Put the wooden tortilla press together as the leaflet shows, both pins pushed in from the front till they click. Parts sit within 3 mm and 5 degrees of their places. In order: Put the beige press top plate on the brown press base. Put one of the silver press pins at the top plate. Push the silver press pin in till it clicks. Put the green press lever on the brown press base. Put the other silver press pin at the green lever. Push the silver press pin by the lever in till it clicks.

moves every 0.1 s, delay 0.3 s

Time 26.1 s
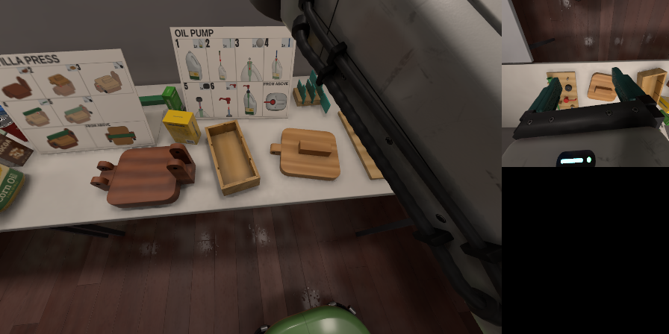C561 R590551274500600500403500475094e511504295

hold
R498506503500503500500
R494515509500508500500
R488526518500516500500
R483534526500525500500e479538494
R481536531500530500500e473528487
R480533532500532500500e473522484
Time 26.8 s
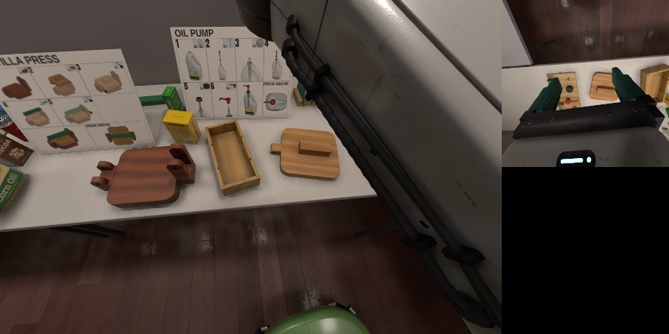C561 R587557278500600500401500487094e507511295

R479529533501532500500e478525485
R479527533501532500500e482525486
R479524532501532500500
R479522532501533500500
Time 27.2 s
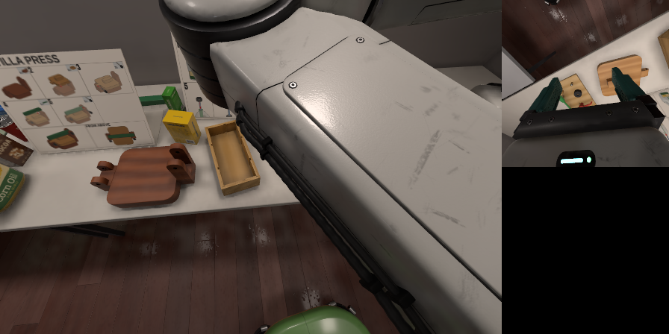C561 R579572291500600499405501532094e497524290

R479521533501533500500
R479521534500533500500
R478520534500533501500e492507492
R477520535501532500500e493505492
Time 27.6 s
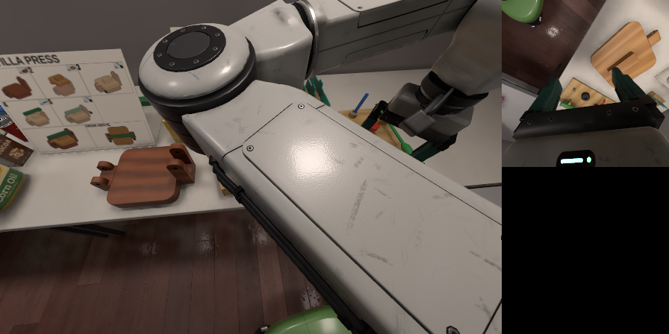C561 R570581305501600500431501572094e490533284

R476521537501532500500
R475524539501533500500
R476528539501531500500
R477532537501527500500
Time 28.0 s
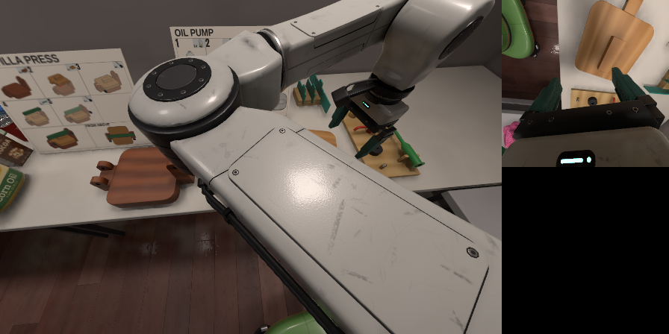C561 R560591320500600499471501596094e488537281

R483532529501518500500
R490528516501508500500
R497517507
R499507502
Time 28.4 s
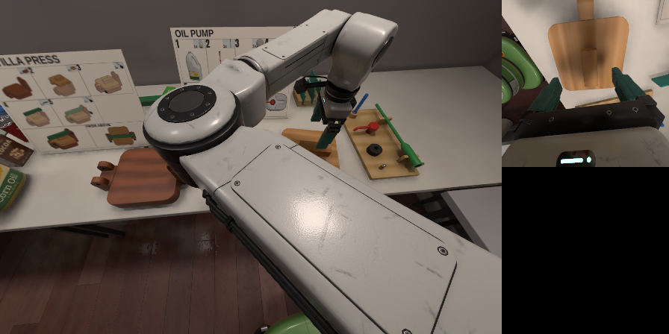C561 R550604335500600499509501600094e489543280

hold
hold
R501500500
hold
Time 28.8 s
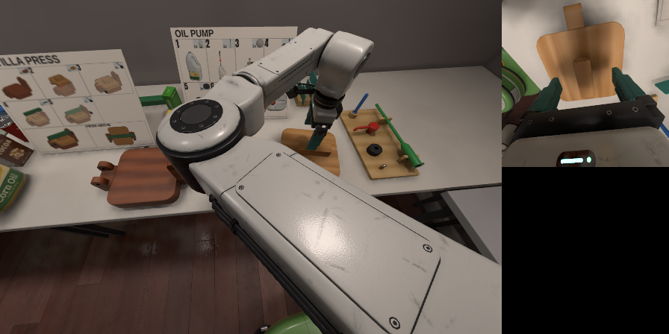C561 R549608337500600500511500599094e489546280

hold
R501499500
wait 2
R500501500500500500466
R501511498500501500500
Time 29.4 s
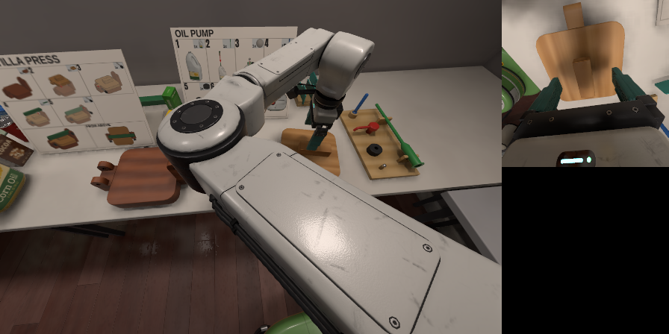C561 R550608337500600500511500599094e489546280

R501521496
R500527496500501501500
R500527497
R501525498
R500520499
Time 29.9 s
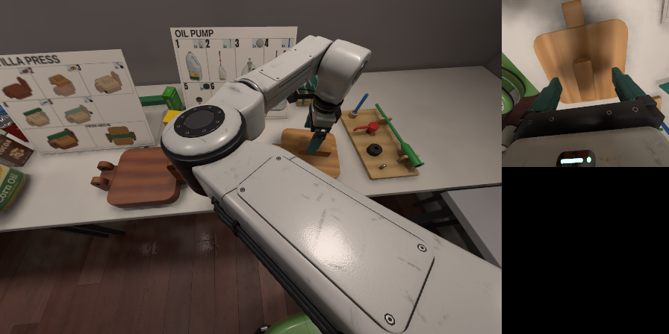C561 R550614336500600500512500599094e490550280

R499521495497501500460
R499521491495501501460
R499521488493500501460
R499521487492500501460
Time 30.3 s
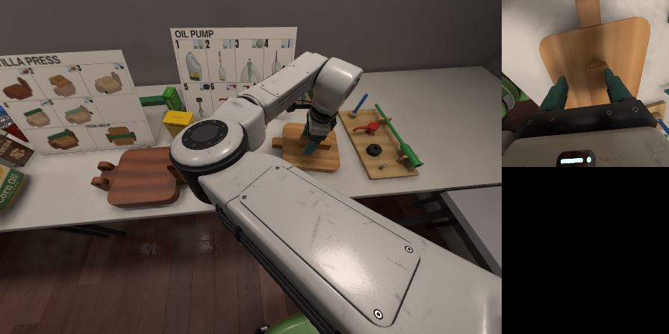C561 R550620339501600506512494599061e490553279

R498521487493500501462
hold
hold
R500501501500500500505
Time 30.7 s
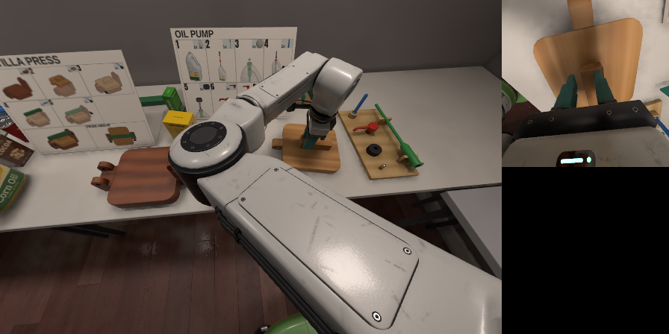C561 R550619339501600506512494599026e490553279

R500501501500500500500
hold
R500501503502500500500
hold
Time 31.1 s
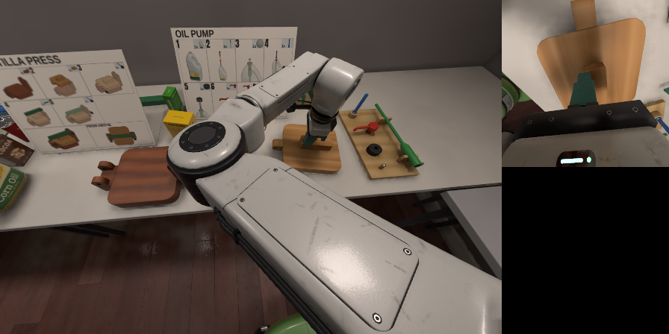C561 R550619337501600504512496599000e490552279

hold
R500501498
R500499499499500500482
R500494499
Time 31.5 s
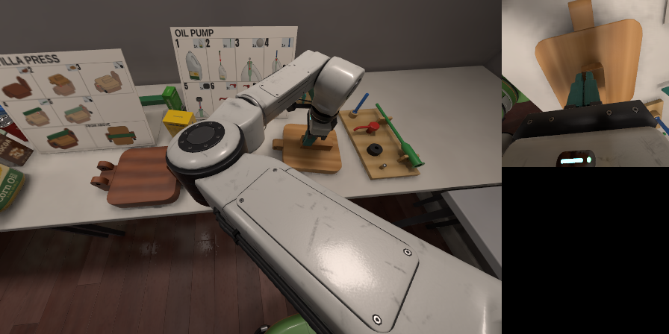C561 R550619338501600506512494599016e489552278

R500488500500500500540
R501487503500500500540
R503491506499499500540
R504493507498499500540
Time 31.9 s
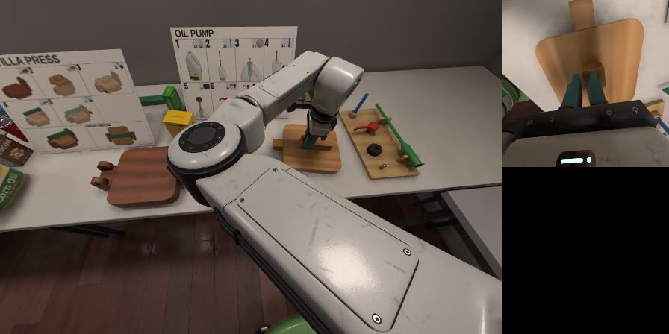C561 R550617338501600505512495599018e489551279

R503494507497499500540
R503495507498499500540
R503496506498500500540
R502497504499500500532
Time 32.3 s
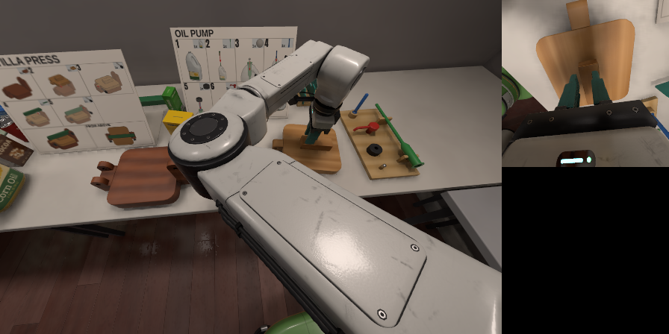C561 R551614340501600503511497599035e491550282

hold
hold
hold
hold
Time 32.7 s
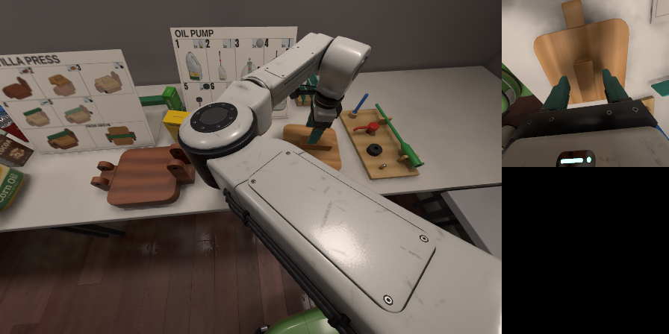C561 R552612342501600501511499599071e493549283

hold
hold
hold
R499500499
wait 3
R500508499499500501480
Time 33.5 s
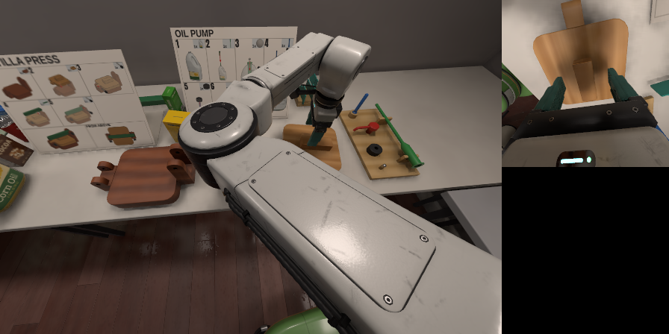C561 R552612342501600501510499599080e493549283

R500516498
R501521498e503508500
R500521499
R500519500
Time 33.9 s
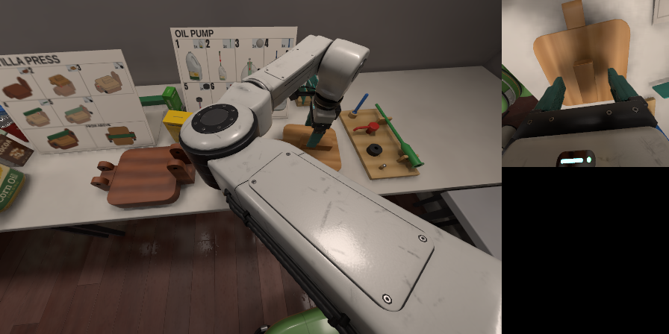C561 R552616342500600500511500599080e494551283

R500516500
R501509500
hold
R500500500
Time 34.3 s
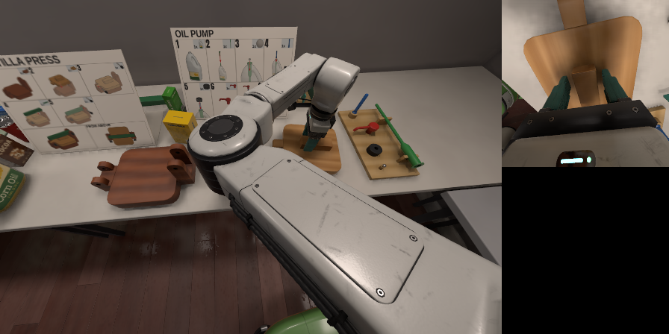C561 R552624341500600500511500599060e495555283

R500500500500500500460
R500500500500500500460
R500499500500500500460
hold
R500500500500500500460
R500500500500500500460
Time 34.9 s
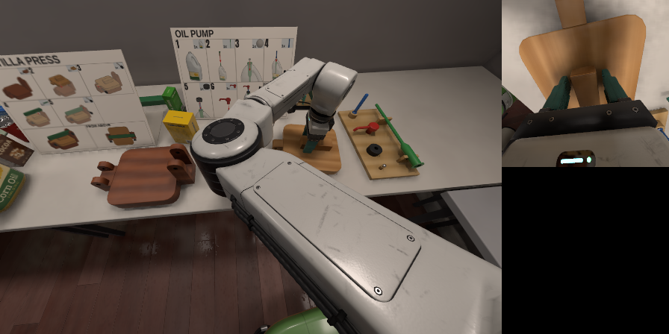C561 R552625341500600500511500599056e495555283

R500500500500500500490
R500500500500500500490
R500500500500500500490
hold
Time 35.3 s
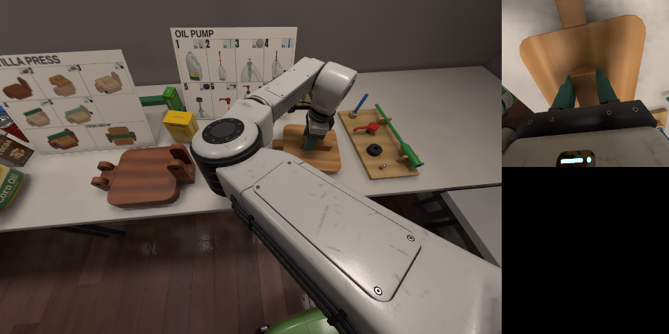C561 R552625342500600500511500599040e495555283

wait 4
R500486500
R500472500
R501463500
R501465499e496482502
R500477500e497485502
R500489500
hold
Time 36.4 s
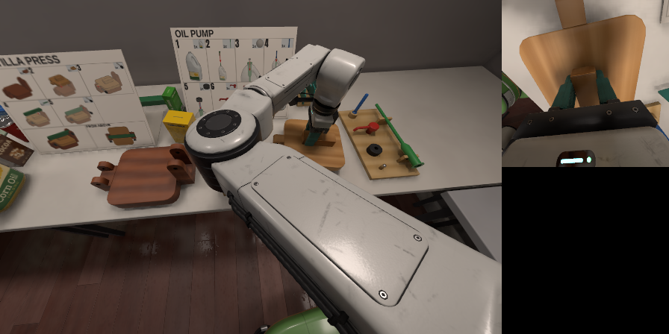C561 R552615341499600500510500599040e493549283

hold
hold
R501494500e500496500
R501488500e500491500
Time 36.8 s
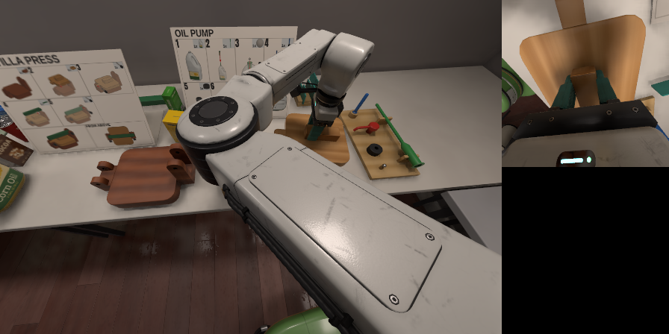C561 R552611341499600500510500599040e493547284

R500482500e500484500
R500477500e499479500
R500472500e499477500
R500473499e499478500
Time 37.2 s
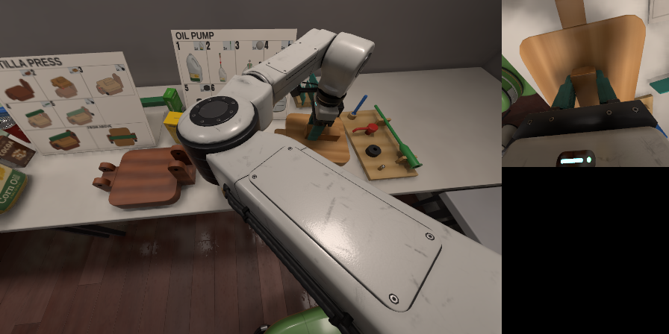C561 R552611341499600500511500599040e493547284

R500477499500500499500e500480500
R500479500e500480500
R500477500e500479500
R501476500e500479500
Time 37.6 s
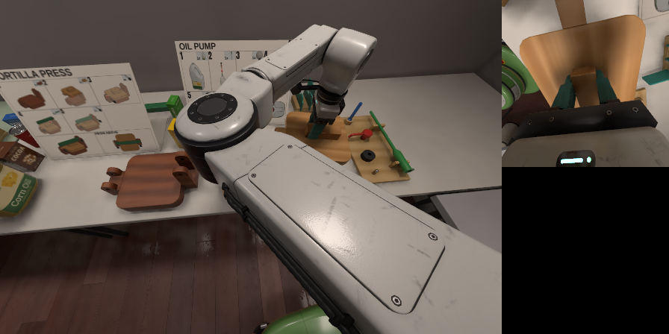C561 R552609341500600500511500599040e493546284

R501476500e500479500
R500477500e500479500
R500476499e500478500
R500475499e500477500
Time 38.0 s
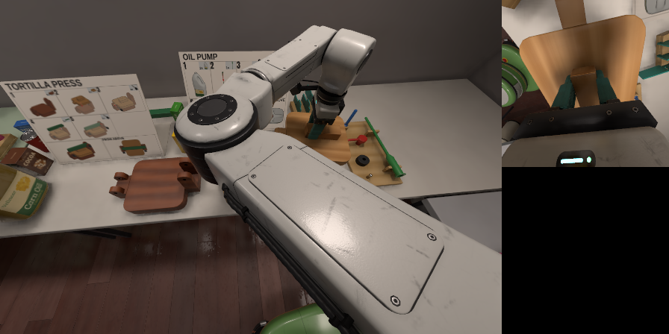C561 R552609342500600500510500599040e493546284

R500475499e500477500
R500475500e500477500
R500476500e500477500
R501479500e501478500
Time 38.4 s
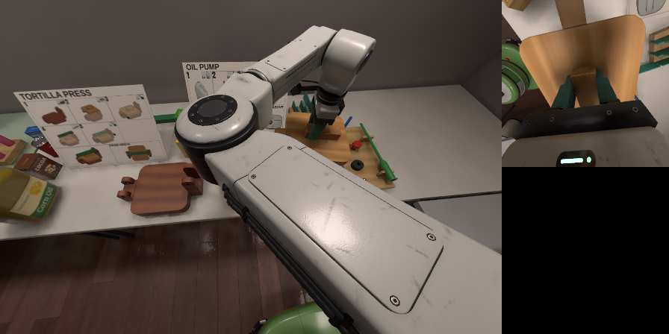C561 R552609341500600500510500599040e493547284

R501485499e501484500
hold
hold
R499496500
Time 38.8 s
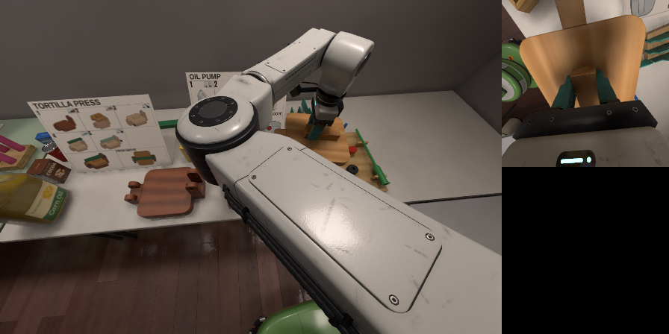C561 R552611341500600500510500599040e493548284

hold
hold
hold
B500503500
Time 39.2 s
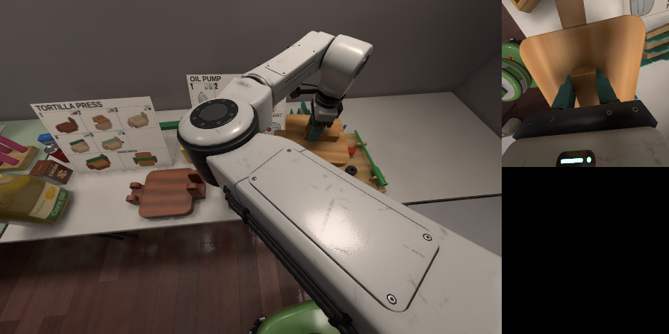C561 R552611341500600500511500599040e493548284

B501509499
B503515498
B504521497
B505528496
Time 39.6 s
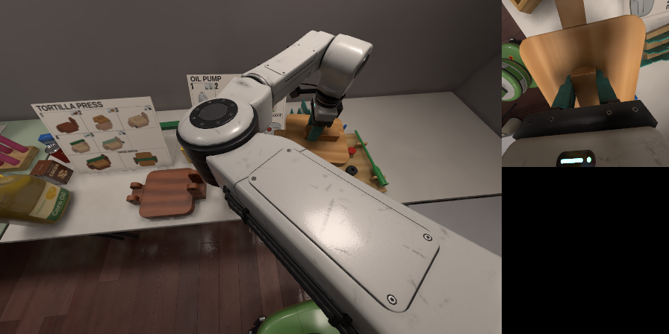C561 R552611341500600500510500599040e493548284

B507534496
B508540495
B508545494
B509550493
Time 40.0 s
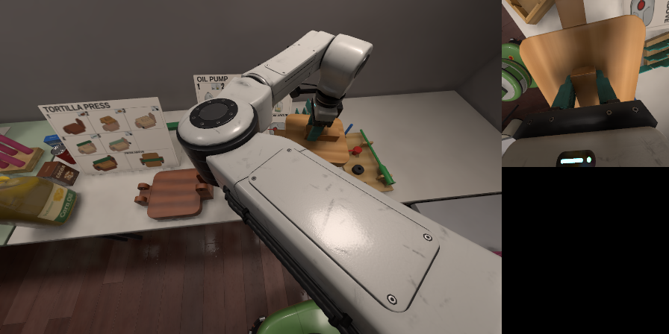C561 R552611342500600500510500599040e493548284

B510555493
B511559492
B512562492
B512565492
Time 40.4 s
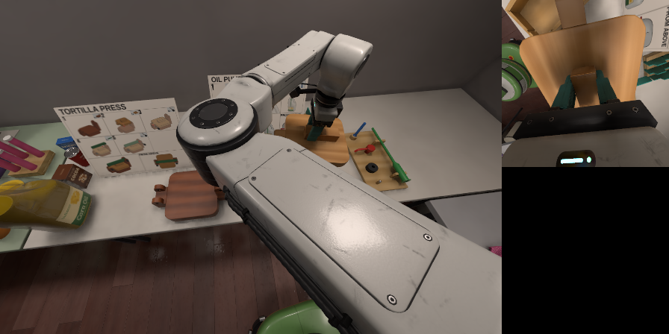C561 R552611341500600500511500599040e493548283

B513567491
B513568491
B513569491
B513569491
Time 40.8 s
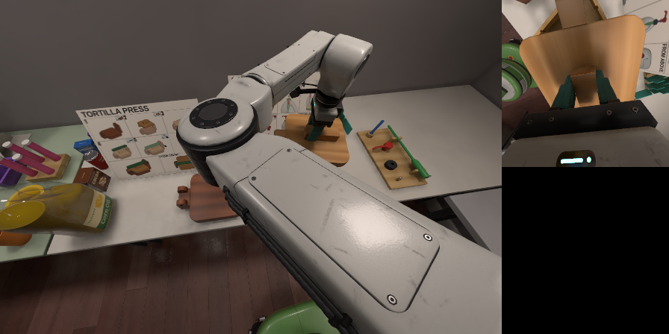C561 R552611341500600500511500599040e496548284

B513569491
B513567491
B512565491
B512563492
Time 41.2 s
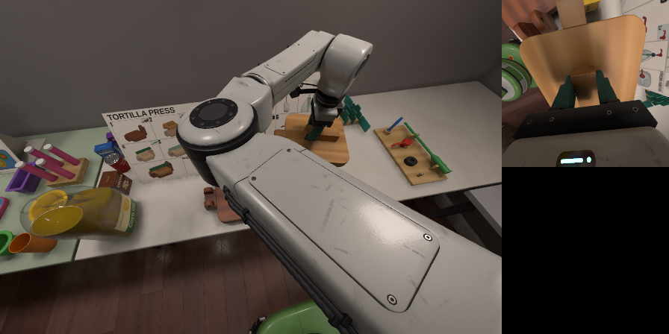C561 R552611341500600500510500599040e493548283

B511560492
B510556493
B510551493
B509547494
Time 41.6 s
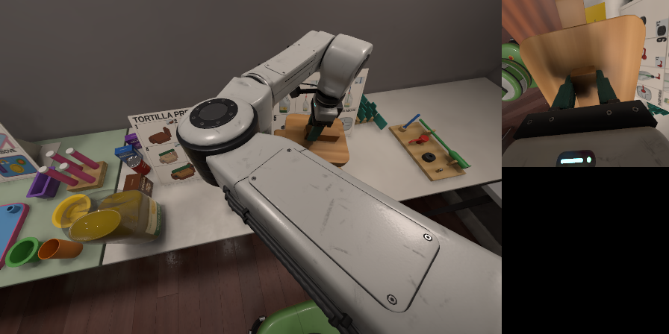C561 R552611341500600500510500599040e493548283

B508542495
B506536495
B505530496
B505523497
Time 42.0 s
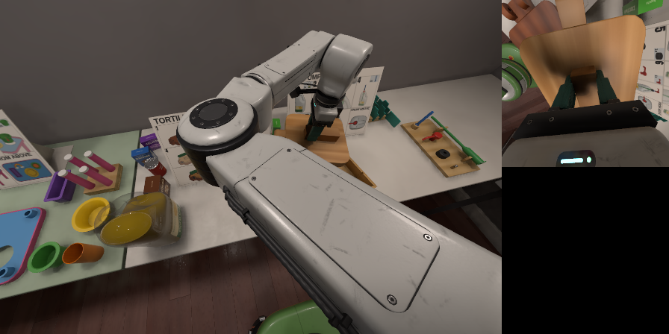C561 R552611342500600500510500599040e493548284

B503517498
B502510499
hold
hold
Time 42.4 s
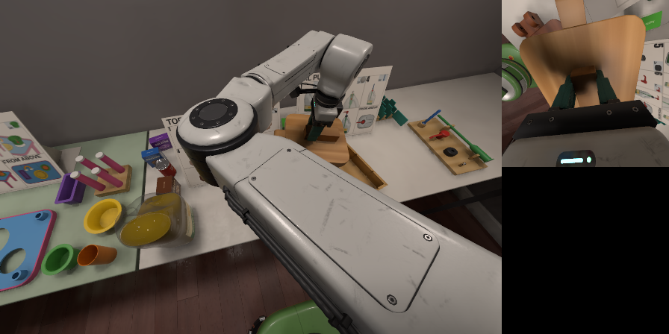C561 R552611341500600500511500599040e493548283

hold
hold
hold
hold
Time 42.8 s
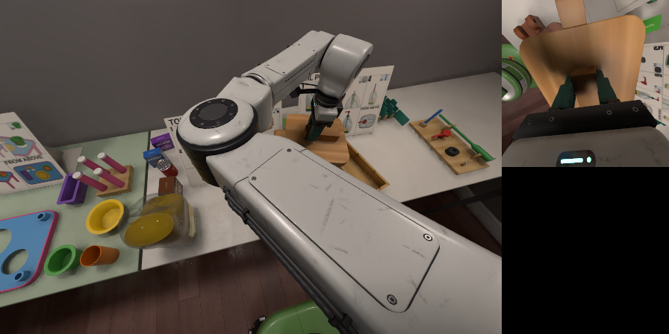C561 R552611341500600500511500599040e493548284

R496503488500497500500
R490511476500494500500
R483522466500489499500
R480530462500486499500
R480535459499484500500e480522463
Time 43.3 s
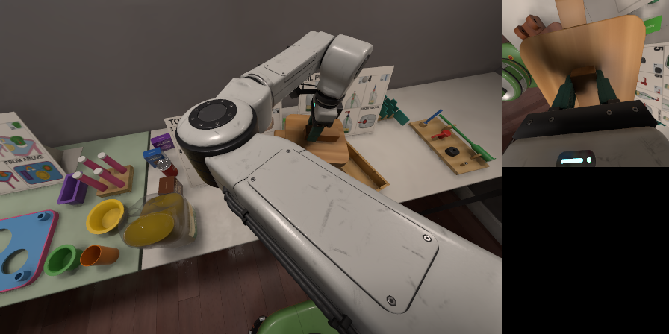C561 R551613338499600500508500600040e490550280

R482536459499485500500e483521463
R486536458499488499500e486522462
R492534460499492499500e490522465
R505527472e499518482
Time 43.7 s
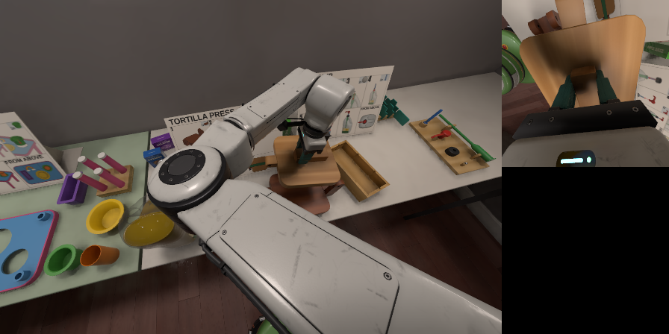C561 R543627322499600500486499599040e482560264

R516520487e507515499
R514510496500500499500e507509504
R506503499e503502503
hold
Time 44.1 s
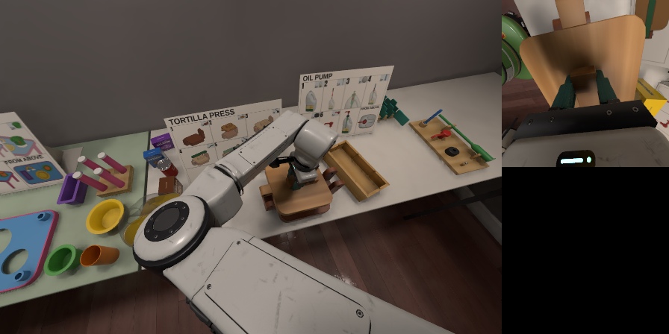C561 R541642309500600500477500597040e481568256

hold
hold
hold
R504499501501500500500
